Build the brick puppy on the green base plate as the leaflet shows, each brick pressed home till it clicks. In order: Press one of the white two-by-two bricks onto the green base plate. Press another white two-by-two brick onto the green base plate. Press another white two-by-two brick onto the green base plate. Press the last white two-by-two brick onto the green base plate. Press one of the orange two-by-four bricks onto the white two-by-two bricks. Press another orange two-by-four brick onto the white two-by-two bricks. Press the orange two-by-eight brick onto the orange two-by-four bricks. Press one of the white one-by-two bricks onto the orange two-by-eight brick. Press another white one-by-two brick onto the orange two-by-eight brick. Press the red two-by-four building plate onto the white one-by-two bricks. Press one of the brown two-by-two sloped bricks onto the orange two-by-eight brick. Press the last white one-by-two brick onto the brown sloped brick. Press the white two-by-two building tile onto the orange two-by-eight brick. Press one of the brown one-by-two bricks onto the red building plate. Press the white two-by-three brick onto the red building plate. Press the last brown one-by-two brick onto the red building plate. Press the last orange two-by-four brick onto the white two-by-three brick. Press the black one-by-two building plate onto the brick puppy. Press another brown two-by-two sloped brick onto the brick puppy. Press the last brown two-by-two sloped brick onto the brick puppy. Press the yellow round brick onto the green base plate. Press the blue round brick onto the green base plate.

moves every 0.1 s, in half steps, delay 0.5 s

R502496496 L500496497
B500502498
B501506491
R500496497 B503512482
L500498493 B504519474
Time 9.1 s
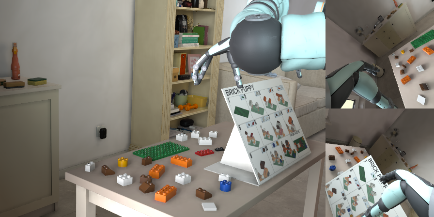C513 R594540566500600499405500533080t513490603i518589604m503590605e667444554 L535538493500600500595500468081t513510603i518411604m503410605e539511414

B505525466
B507531458
B508536451
B509541444
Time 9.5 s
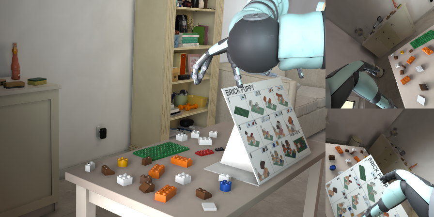C513 R596541566500600499406500534080t513490603i518589604m503590605e668444552 L535538494500600500594500467081t513510603i518411604m503410605e538511414

R500498497 B511544439
B512548433
B513551429
B514554425
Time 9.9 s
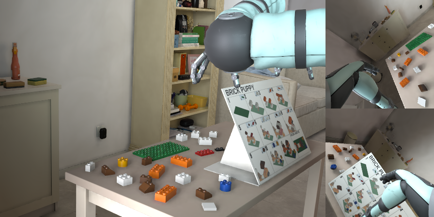C513 R602540560500600499411500545080t513490603i518589604m503590605e672444540 L534538495500600500590500456081t513510603i518411604m503410605e529511415

B514556423
B514557422
B515557420
B515557421
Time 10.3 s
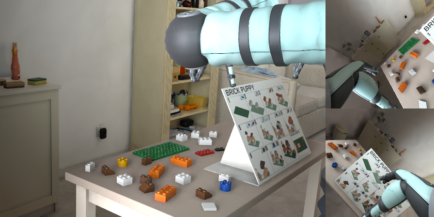C513 R613541549500600499421500562080t513490603i518589604m503590605e677444517 L533538498500600500579500439081t513510603i518411604m503410605e513511422

B514556422
B514554424
B514552427
B513550431
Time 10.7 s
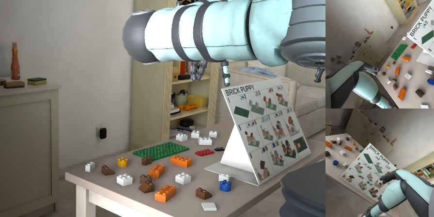C513 R621540532500600499438500579080t513490603i518589604m503590605e677444487 L532538503500600500562500422081t513510603i518411604m503410605e495511433

B511546436
B510542442
B509538448
B507533455
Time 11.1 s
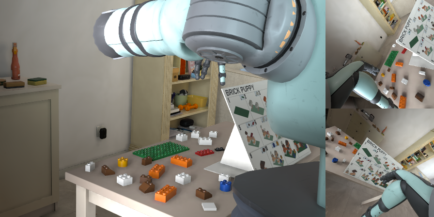C513 R627540515499600499459500591080t513490603i518589604m503590605e670444457 L533538507500600500542500409081t513510603i518411604m503410605e480511449

B506527462
B505521470
B503515479
B501509488
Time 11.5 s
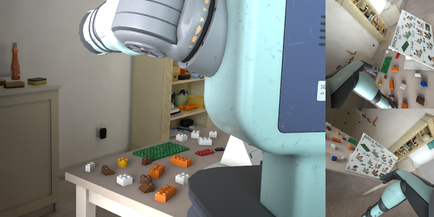C513 R627540500499600499478500597080t513490603i518589604m503590605e658444434 L534538511500600500523500403081t513510603i518411604m503410605e471511464

hold
hold
hold
hold
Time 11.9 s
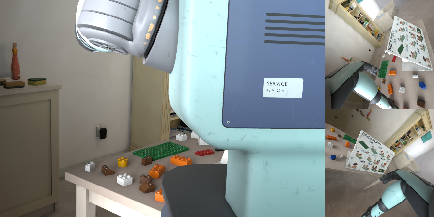C513 R626540492500600499488501599080t513490603i518589604m503590605e649444421 L535538513500600500513500401081t513510603i518411604m503410605e467511475

hold
hold
hold
hold
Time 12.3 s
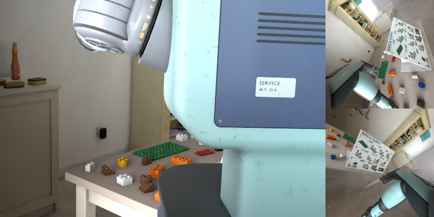C513 R627540490499600499490500599080t513490603i518589604m503590605e647444419 L535538513500600500511500401081t513510603i518411604m503410605e466511476

hold
B500501498
B501509489
B504522472
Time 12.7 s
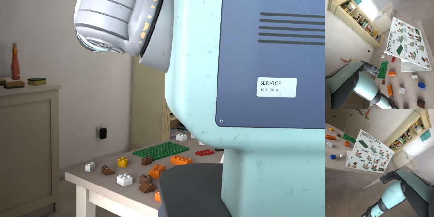C513 R627540491499600499490501599080t513490603i518589604m503590605e647444419 L535538513500600500511500401081t513510603i518411604m503410605e466511476

B507534456
B508542445
B509546441
B508544443
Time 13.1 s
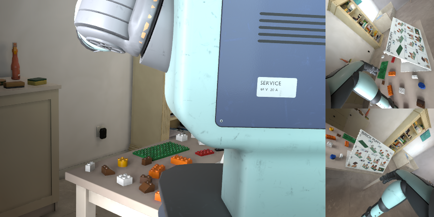C513 R628541490499600499491500600080t513490603i518589604m503590605e645444418 L537538513499600500510500400081t513510603i518411604m503410605e465511477

B507536452
B505524468
B502511486
B500504496
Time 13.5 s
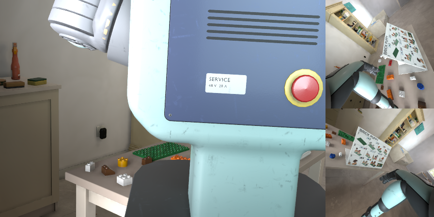C513 R623540479499600500504500600080t513490603i518589604m503590605e635444408 L536538515500600500496500400081t513510603i518411604m503410605e462511487

B500504496
B500509492
B500515488
B500520484
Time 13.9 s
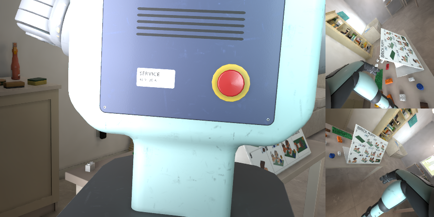C513 R617540470500600499517501599080t513490603i518589604m503590605e619444396 L536539517500600500484500401081t513510603i518411604m503410605e461511499

B501524481
B501528477
B501531473
B501535470
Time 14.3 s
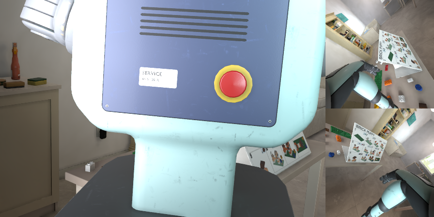C513 R619541468499600500519500598080t513490603i518589604m503590605e617444394 L538538516499600500482500402081t513510603i518411604m503410605e460511501

B501539468
B502543464
B502547461
B502550458
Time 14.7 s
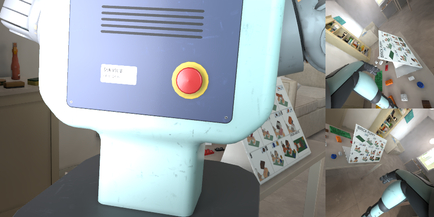C513 R610540464499600500525501597080t513490603i518589604m503590605e605444391 L532538517500600500476500403081t513510603i518411604m503410605e455511506

B503553456
B503556453
B503558451
B503561449
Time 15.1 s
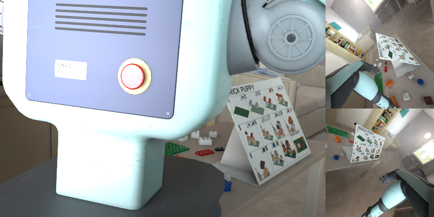C513 R599540457499600500536500593080t513490603i518589604m503590605e587444385 L527538518500600500465500406081t513510603i518411604m503410605e449511515

B504564447
B504565445
B504567444
B504569442
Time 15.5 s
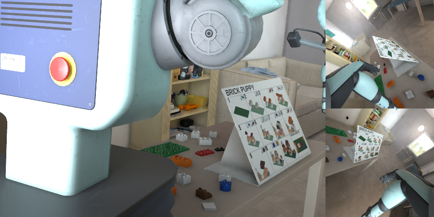C513 R582541450499600500548500587080t513490603i518589604m503590605e561444381 L520538521500600500452500412081t513510603i518411604m503410605e442511529

B504570441
B504571440
B505572440
B505573439
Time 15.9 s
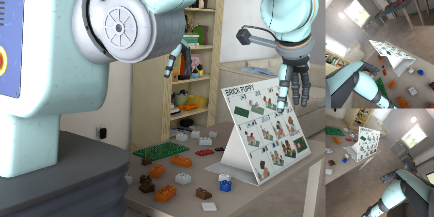C513 R561540446499600500562500578080t513490603i518589604m503590605e530444381 L512538526500600500438500421081t513510603i518411604m503410605e437511546

B505573439
B505573439
B504573439
B504572439
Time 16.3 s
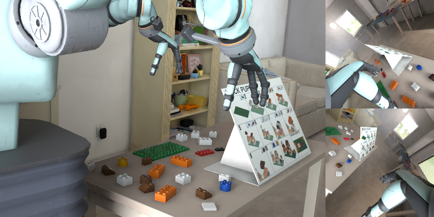C513 R538540444499600500576500565080t513490603i518589604m503590605e495444386 L504538532500600500425500434081t513510603i518411604m503410605e434511566

B505571440
B505570441
B504569442
B504568444
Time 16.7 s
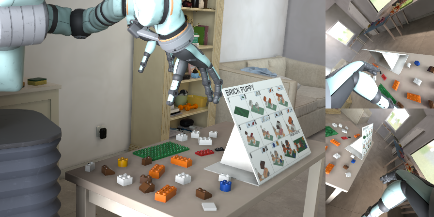C513 R514540448499600500587500550080t513490603i518589604m503590605e461444399 L498538541500600500414500450081t513510603i518411604m503410605e436511587

B504566445
B504563447
B503561449
B503559451
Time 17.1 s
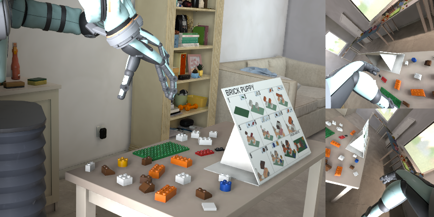C513 R492540455499600501595500533080t513490603i518589604m503590605e431444417 L493538549500600500406500467081t513510603i518411604m503410605e441511606

B503556453
B503553455
B502550458
B502546461
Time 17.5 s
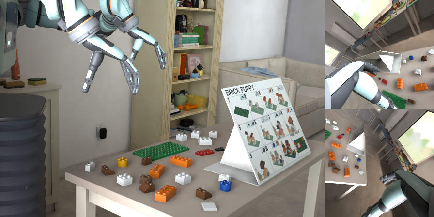C513 R473540466500600501599500516080t513490603i518589604m503590605e406444439 L490538559500600500401500483081t513510603i518411604m503410605e448511623

B502543464
B501539467
B501535470
B501532474
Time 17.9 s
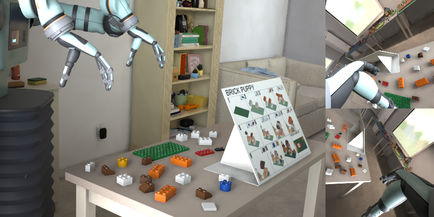C513 R457540479500600501600500500080t513490603i518589604m503590605e384444466 L489538567500600500400500499081t513510603i518411604m503410605e460511640

B501528477
B501523480
B501519484
B500515488
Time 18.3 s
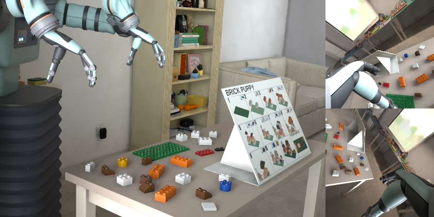C513 R449540487500600501600501491080t513490603i518589604m503590605e376444479 L489538572500600500400500508081t513510603i518411604m503410605e466511646

B500510491
B500506495
B500503498
B501507494
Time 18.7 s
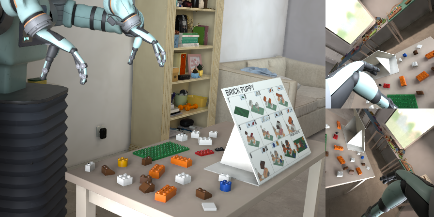C513 R444540494500600501599500484080t513490603i518589604m503590605e370444492 L489538576500600500401500515081t513510603i518411604m503410605e471511652

B503516486
B505527478
B506536471
B508544463
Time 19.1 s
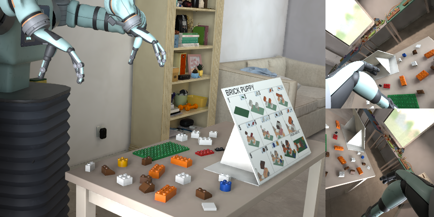C513 R442540496500600501598500481080t513490603i518589604m503590605e368444497 L489538577500600500402500518081t513510603i518411604m503410605e474511654

B510551457
B511557452
B512561449
B513564447
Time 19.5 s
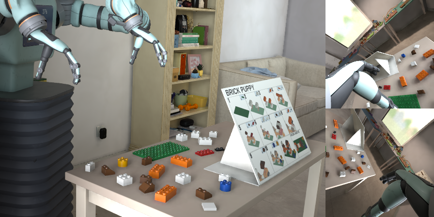C513 R439541500500600501597500477080t513490603i518589604m503590605e366444504 L491538578500600501403500523081t513510603i518411604m503410605e478511657

B513564446
B513563447
B512561449
B511557452
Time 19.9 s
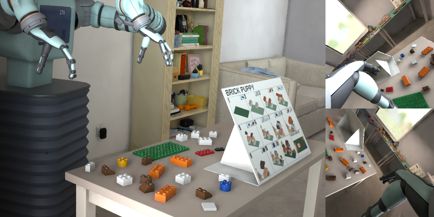C513 R434540515500600501593500463080t513490603i518589604m503590605e362444527 L496538586500600500407500536081t513510603i518411604m503410605e493511664

B510552457
B509545463
B507536470
B505527478
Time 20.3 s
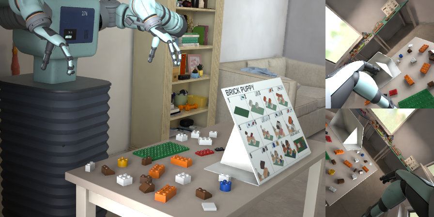C513 R431540534500600501586500448080t513490603i518589604m503590605e361444557 L504538593500600500414500551081t513510603i518411604m503410605e513511670

B503517486
B501507493
hold
hold
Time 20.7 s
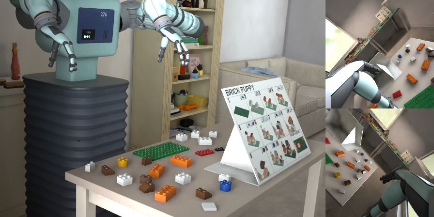C513 R431540548500600501578500438080t513490603i518589604m503590605e365444581 L511538598500600500421500561081t513510603i518411604m503410605e531511672

hold
hold
hold
hold
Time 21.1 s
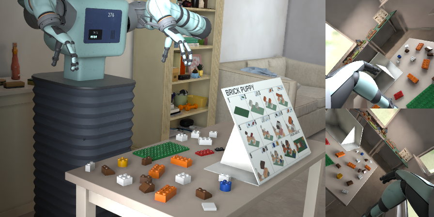C513 R431540552500600501576501435080t513490603i518589604m503590605e366444589 L512538599500600500423500564081t513510603i518411604m503410605e537511672

hold
hold
hold
R500498503 L500498503
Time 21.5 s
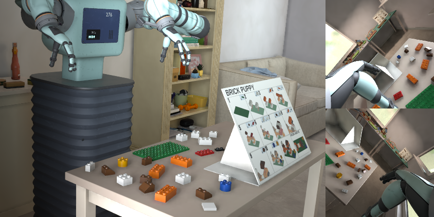C513 R430540551500600501576500435080t513490603i518589604m503590605e366444589 L512538598500600500423500564081t513510603i518411604m503410605e537511672

R501506504e499512496 L501508504e507482503
R502522503e498528494 L502524503e516468501
R501538502501500502500e496546491 L501540502501500502500e516476499
R500550500e491558487 L500548500e514486495
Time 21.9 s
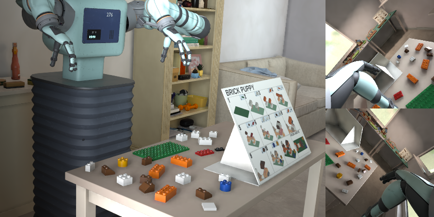C513 R430540551500600501576501435080t513490603i518589604m503590605e366444589 L512538598500600500423500564081t513510603i518411604m503410605e537511672

R501550502e491560487 L501548502e511494495
R502546503e501548492 L500538503e510500493
R501546502501500502500e512542489 L498532504e507498493
R503544500503500505500e519538489 L499528506e504492492
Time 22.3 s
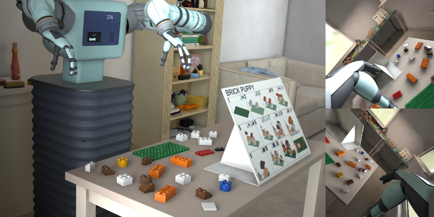C513 R430545551500600501576501435080t513490603i518589604m503590605e366447588 L512543598500600500423500564081t513510603i518411604m503410605e538507673

R503532500e532522507 L499516506e503484493
L498500504499500498500e498478497
Le497486500
hold
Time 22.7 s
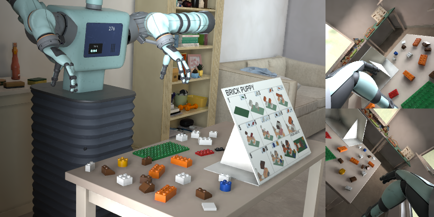C513 R431557551499600502576502435080t513490603i518589604m503590605e364460586 L512554598499600501423499564081t513510603i518411604m503410605e541506671

hold
hold
L506510515t500497501i500503501m500504500
L510522532500502500500t500495501i500505501m500505500
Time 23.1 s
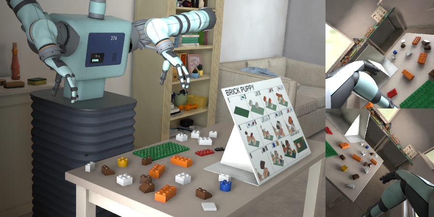C513 R431563550497600503576504435080t513490603i518589604m503590605e369465587 L512557598500600500423500564081t513510603i518411604m503410605e541503670

L514536548500504500500m500505500
L518548563500506500500t500495500i500505500m500505500
L522562577500506500500t500490501i500505501
L525572585501508502500t500498500i500501500m500502500
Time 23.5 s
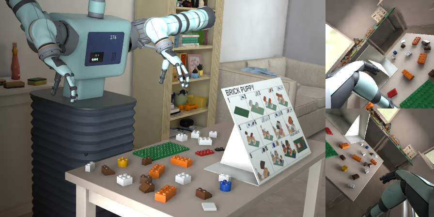C513 R431563550497600503576504435080t513490603i518589604m503590605e369464587 L512557598500600500424500564081t513510603i518411604m503411605e541502670

L526578586501510502500
L524580583500508500500
L521580576500506500500
L519576565500506500500
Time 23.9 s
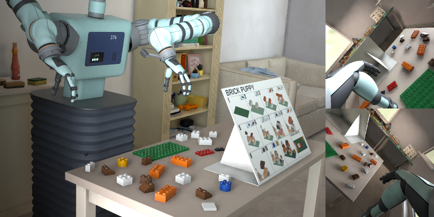C513 R431563551497600503576504435080t513490603i518589604m503590605e369464587 L516569612500600500426500567072t513503604i518418605m504417605e548509682

L514566551500506500500
L510554539
L508540526500502500500
L504528517
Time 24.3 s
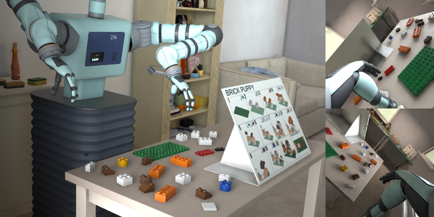C513 R431563551497600503576504435080t513490603i518589604m503590605e369464586 L521585628500600500430500572072t513502605i518418605m504418605e553519696

L501514509
hold
hold
hold
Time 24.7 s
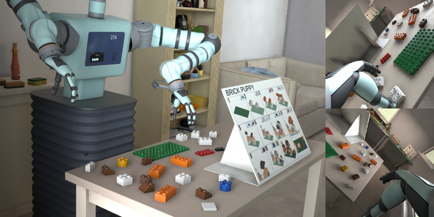C513 R431563551497600503576504435080t513490603i518589604m503590605e369464586 L524599638500600500433500574072t513503604i518418605m504418605e554529710

hold
hold
L500494503
hold
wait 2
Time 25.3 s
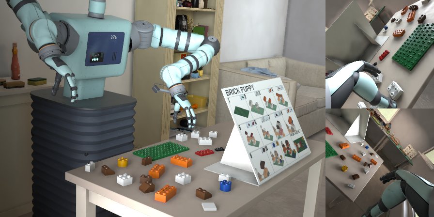C513 R431563551497600503576504435080t513490603i518589604m503590605e369465586 L525602640500600500433500574072t513503604i518418605m504418605e553532712

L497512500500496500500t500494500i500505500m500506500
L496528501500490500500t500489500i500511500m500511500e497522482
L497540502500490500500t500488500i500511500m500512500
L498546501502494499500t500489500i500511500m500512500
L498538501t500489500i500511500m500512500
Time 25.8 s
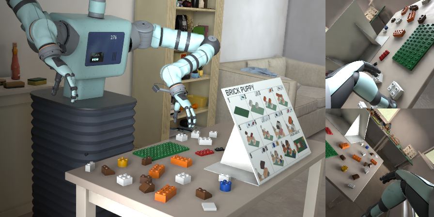C513 R431563551497600503576504435080t513490603i518589604m503590605e369465586 L525602640500600500433500574072t513503604i518418605m504418605e553532713

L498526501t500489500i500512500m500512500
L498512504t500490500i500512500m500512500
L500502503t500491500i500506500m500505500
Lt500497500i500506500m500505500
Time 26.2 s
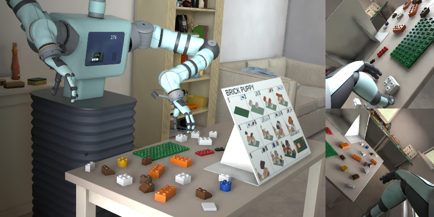C513 R431563551497600503576504435080t513490603i518589604m503590605e369465586 L524609640500600500429500570052t513493605i518428605m504428605e553536710

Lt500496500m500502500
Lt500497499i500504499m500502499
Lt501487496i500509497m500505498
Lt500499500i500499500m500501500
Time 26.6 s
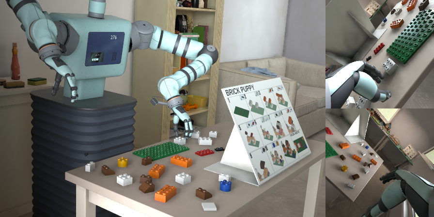C513 R431563551497600503576504435080t513490603i518589604m503590605e369465586 L524614640500600501429499570026t513481605i518442606m504442605e552541709

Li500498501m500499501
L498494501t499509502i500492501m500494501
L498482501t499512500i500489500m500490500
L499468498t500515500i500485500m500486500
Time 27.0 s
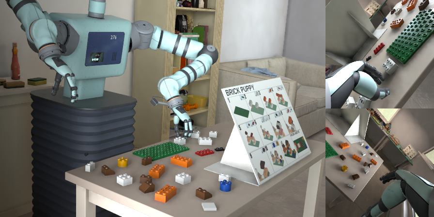C513 R431563551497600503576504435080t513490603i518589604m503590605e369465586 L524614640500600501429499570018t513476604i518446605m504445605e552541709

L497454485t500518500i500482500m500483500e505472487
L492446471498500501500t500519500i500482500m500482500e505470472
L490458458t500515500i500486500m500485500e503480459
L489476454e498494452
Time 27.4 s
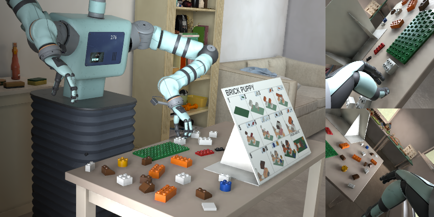C513 R431563551497600503576504435080t513490603i518589604m503590605e369465586 L524614640500600501429499570020t513477605i518444605m504444605e552541709

L492484461499500498500e495498462
L493490473
L495494489
hold
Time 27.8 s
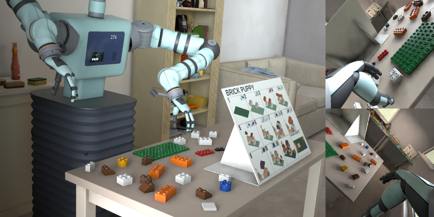C513 R431563551497600503576504435080t513490603i518589604m503590605e368465586 L523604635500600500429500570060t513497605i518424605m504425605e553536706

hold
hold
hold
L500512500t500497500i500503500m500503500
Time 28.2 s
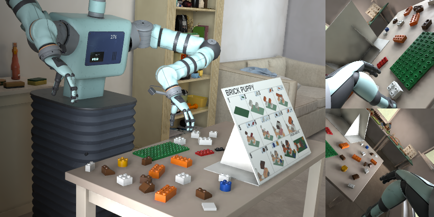C513 R431563550497600503576504435080t513490603i518589604m503590605e368465586 L522602627500600500429500570072t513503604i518418605m503418605e552535698

L500530500t500492500i500508500m500508500
L500540503t500488500i500512500m500512500
L500544503t500488500i500511500m500512500
L500538503t500489500i500511500m500512500
L497526502t500489500i500512500m500512500
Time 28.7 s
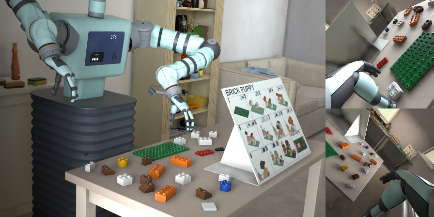C513 R431563551497600503576504435080t513490603i518589604m503590605e368465586 L522602627500600500429500570072t513503604i518418605m503418605e552535698

L498512501t500490500i500512500m500512500
Lt500490500i500508500m500505500
Lt500495500i500506500m500505500
Lt500496499i500504499m500502499
